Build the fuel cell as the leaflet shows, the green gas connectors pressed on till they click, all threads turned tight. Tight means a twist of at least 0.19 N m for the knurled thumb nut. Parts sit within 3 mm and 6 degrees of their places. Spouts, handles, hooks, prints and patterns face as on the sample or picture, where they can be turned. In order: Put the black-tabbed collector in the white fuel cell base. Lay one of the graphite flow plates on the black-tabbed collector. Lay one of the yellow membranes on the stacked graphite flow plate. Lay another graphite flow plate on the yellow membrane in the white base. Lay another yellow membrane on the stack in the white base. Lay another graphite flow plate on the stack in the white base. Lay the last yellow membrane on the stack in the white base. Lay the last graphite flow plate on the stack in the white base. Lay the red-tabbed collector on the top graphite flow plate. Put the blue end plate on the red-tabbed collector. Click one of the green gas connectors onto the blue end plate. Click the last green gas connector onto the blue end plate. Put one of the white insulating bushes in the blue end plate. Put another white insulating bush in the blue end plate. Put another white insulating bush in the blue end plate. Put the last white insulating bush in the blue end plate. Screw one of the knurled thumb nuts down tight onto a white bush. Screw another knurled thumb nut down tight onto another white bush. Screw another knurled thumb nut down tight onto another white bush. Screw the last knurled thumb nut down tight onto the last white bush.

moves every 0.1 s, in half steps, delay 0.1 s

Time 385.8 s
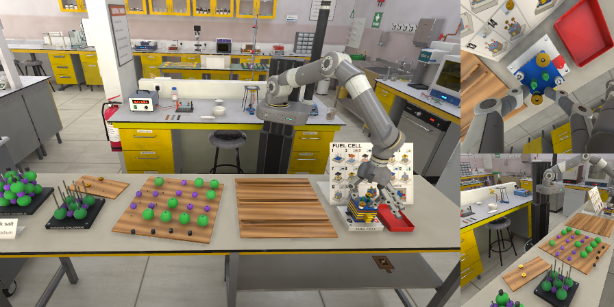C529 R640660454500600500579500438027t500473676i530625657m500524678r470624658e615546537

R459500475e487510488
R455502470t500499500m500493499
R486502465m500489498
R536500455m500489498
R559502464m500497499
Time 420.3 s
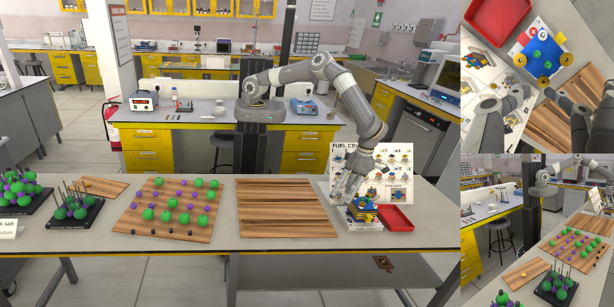C529 R634660468500600499428500431025t500474676i530624658m500522677r470624658e608550555

R511500468m500502501
R539498474
R548500468
R540504490t500508499
R534500525t500508499
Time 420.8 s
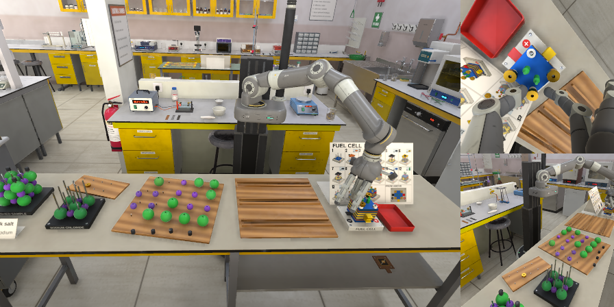C529 R639660460500600500428500431030t500470676i530624657m500523678r470625657e606557548

R517496545t500504499
R494498542t500501500
R482502541t500499500
R479500535m500490497
R462500497m500489497
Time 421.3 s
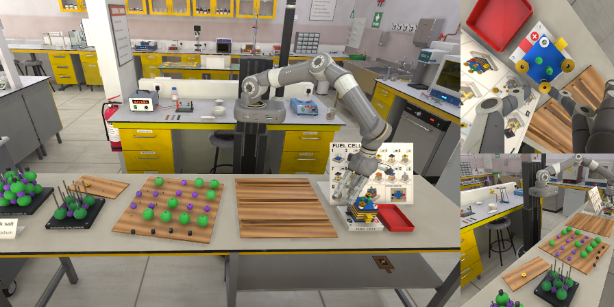C529 R638660470500600500427500431031t500475676i530624657m500529679r470625657e608551555

R444502454t500499500
R468502449m500499500
R511500468m500502501
R539498474
R548500468t500504499
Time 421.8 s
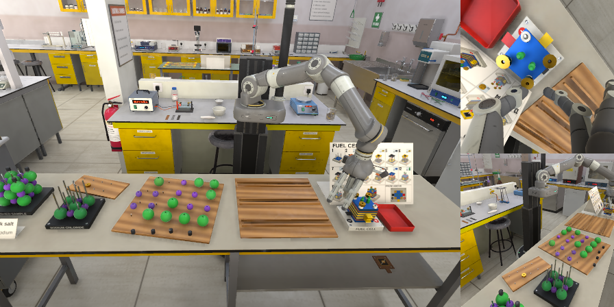C529 R633660464500600501428501431031t500468677i530625657m500523678r470625657e605553550

R540504490t500508498
R534500525t500508498
R517496545t500504499
R492498541t500501500e514464538
R482502541t500499500
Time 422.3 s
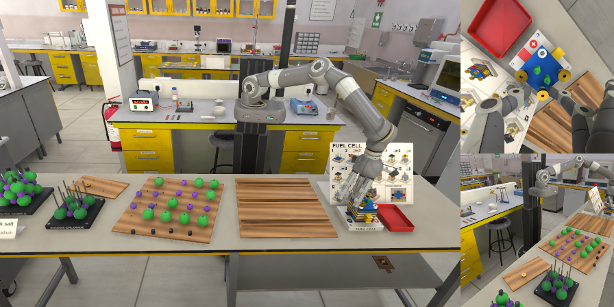C529 R641660465500600499428500431033t500475675i530625657m500532680r470625657e608556551

R480500537m500490498
R461498496m500489497
R443500453m500492498
R466502448m500499500
R513502470m500502501
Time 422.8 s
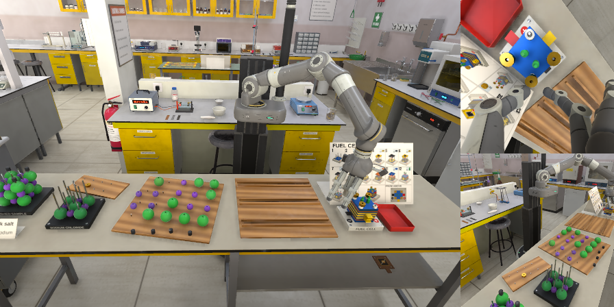C529 R631660464500600500427500431024t500474676i530625657m500521677r470625657e606550553

R541498475t500501500
R551500468
R541504488t500507499
R534500525t500507499m500501500
R517494545t500503500
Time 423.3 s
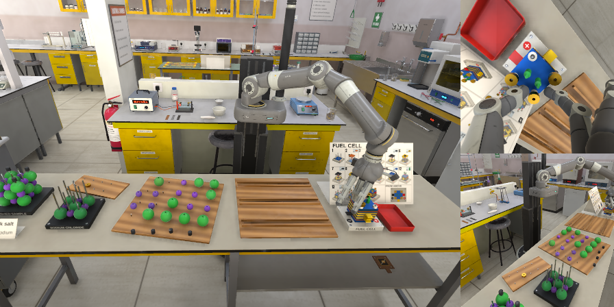C529 R640660461500600501428500431027t500473676i530625657m500523678r470625657e606558548

R492498541
R482504541t500499500m500494498
R480500537m500490498
R462498497m500489498
R443502453m500493498
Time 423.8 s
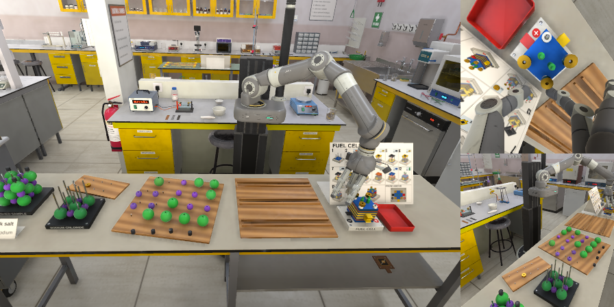C529 R637660471500600500428500431028t500474676i530625657m500525678r470625657e608550556

R466504448m500499500
R513500472m500502500
R540496492
R548500498t500504499
R524502501t500505499
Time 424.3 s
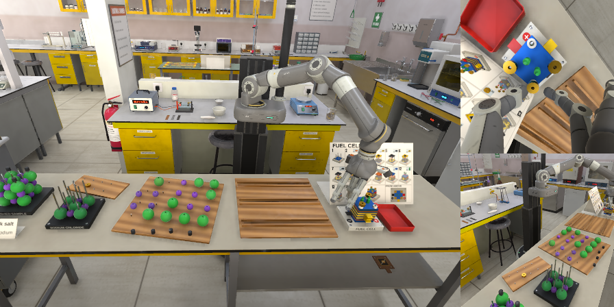C529 R637660464500600500428500431029t500471677i530625657m500523678r470625657e606554550

hold
Rt500501500
hold
hold
hold
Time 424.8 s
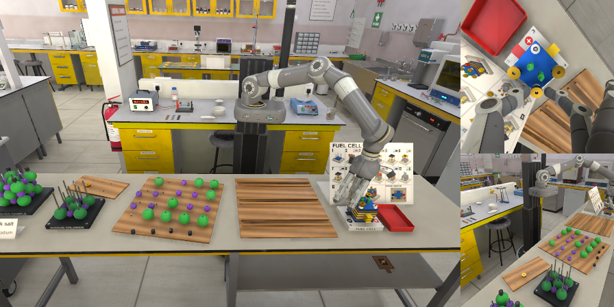C529 R638660464500600500427500431026t500474676i530625657m500524678r470625657e607555550

R497500483
R500500470
R516500492
R528500523
R515498541e521482533
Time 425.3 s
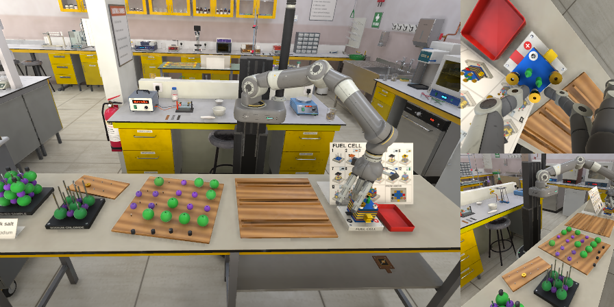C529 R641660462500600500427500431027t500473676i530625657m500524678r470625657e606558548

R490500540
R481502543
R480500537m500490498
R464500495m500489498
R443500453
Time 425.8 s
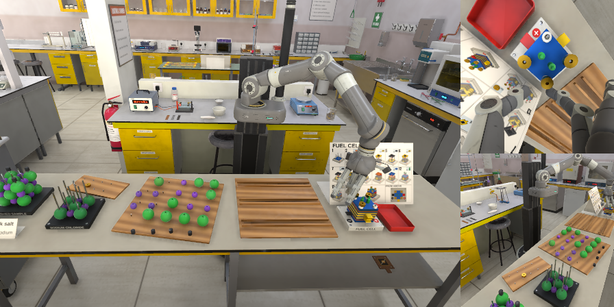C529 R637660471500600500428500431028t500474676i530625657m500525678r470625657e609550556

R466500448m500499500
R513500470m500502501
R541498475
R548500468
R538504489t500507498m500501500
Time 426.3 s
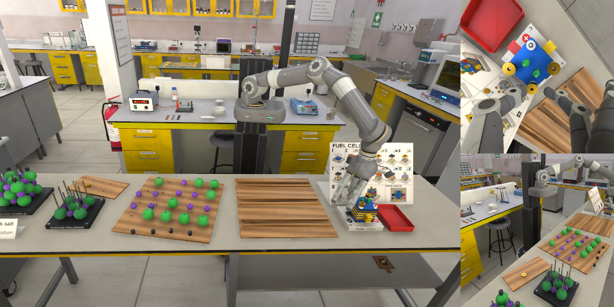C529 R637660462500600500428500430031t500468677i530625657m500523678r470625657e606555549

R534500525t500507498
R517496545
R494498542t500501500
R482502541t500499500m500494498
R481500536m500490497
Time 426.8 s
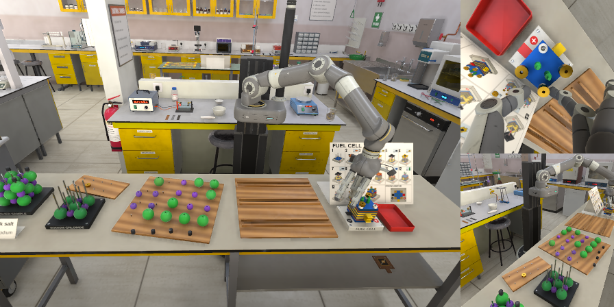C529 R640660467500600500427500431034t500475676i530625657m500532680r470625657e608554553

R462500497m500489497
R443502453
R466502448m500499500
R513500470m500502501
R541498475t500502500
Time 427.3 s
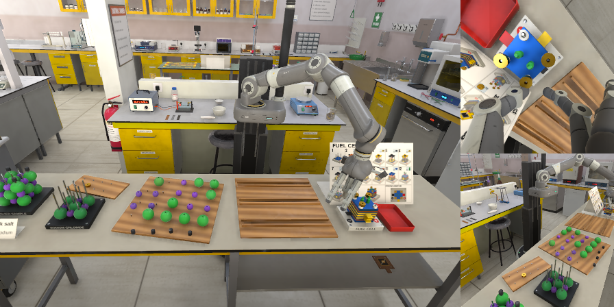C529 R631660464500600501428501431027t500471676i530625657m500522677r470625657e605552550

R548500468
R537504490t500508499
R532498524
R518494543t500504499e521478535
R494500542t500500499
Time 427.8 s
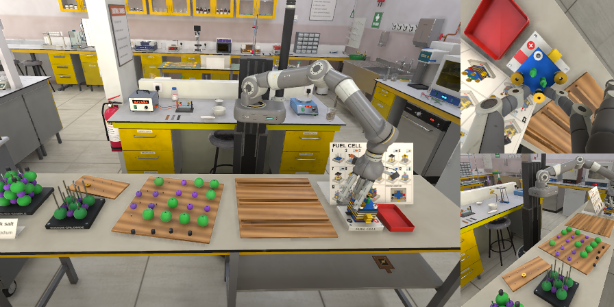C529 R642660464500600500428500431029t500474676i530625657m500526679r470625657e607558549

R481504543t500499500
R478500536m500489498
R461498496m500489497
R443500453m500493498
R468502449m500499500
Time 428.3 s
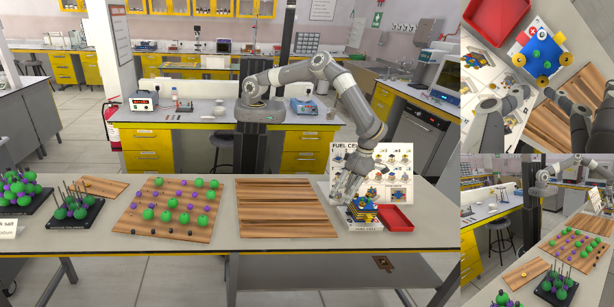C529 R634660468500600499427500431025t500474676i530625657m500522677r470625657e608550555

R513500470m500502501
R541498475m500503501
R551500468
R541504488t500508498
R534500525t500508498
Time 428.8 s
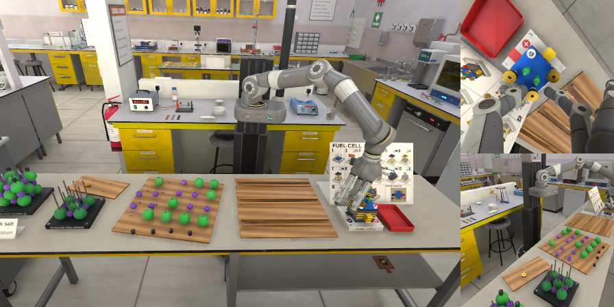C529 R639660460500600500428500431030t500470677i530625657m500524678r470625657e606558548

R517496545t500504499
R494500542t500501500
R481504543t500499500m500494498
R478500536m500489497
R461498496m500489497
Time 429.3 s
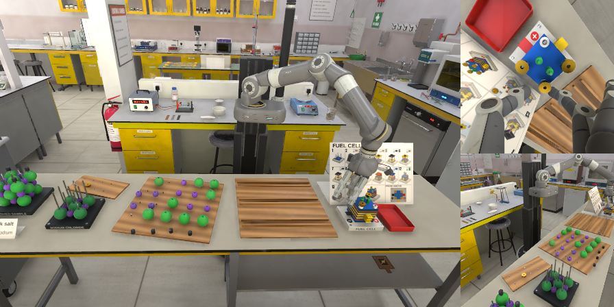C529 R638660470500600500427500431031t500475676i530625657m500529679r470625657e608552554

R444500451t500499500m500494499
R468502449m500500501
R511500471m500502501
R539498474
R548500468t500504499
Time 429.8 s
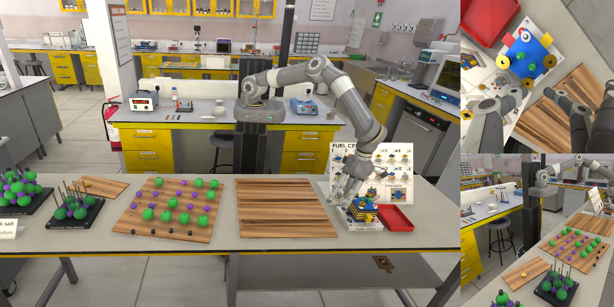C529 R633660464500600501428501431031t500469677i530625657m500523678r470625657e605553550

R538504489t500508498
R534500525
R517496545e521478535
R494498542t500500501
R482502541t500499501
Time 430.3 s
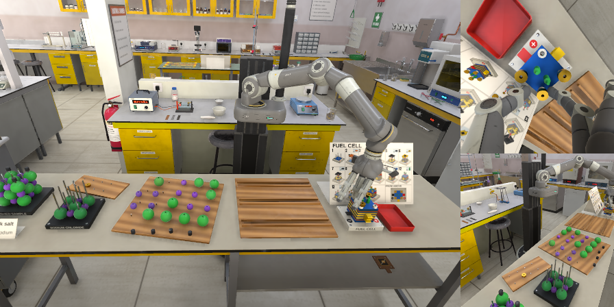C529 R641660465500600499428499431033t500475675i530625657m500532680r470625657e608556551

R478500536m500489498
R461500496m500489497
R444502454m500493498
R468502449m500499500
R512500474m500502501
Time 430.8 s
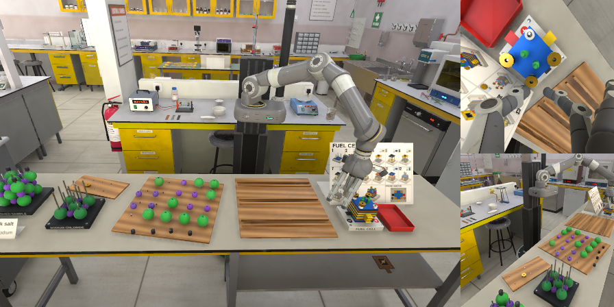C529 R631660464500600500427500431025t500473676i530625657m500521677r470625657e606551552

R540498492t500502499
R547500497
R523502499t500505498m500501500
R505498504t500503499
Rt500501500
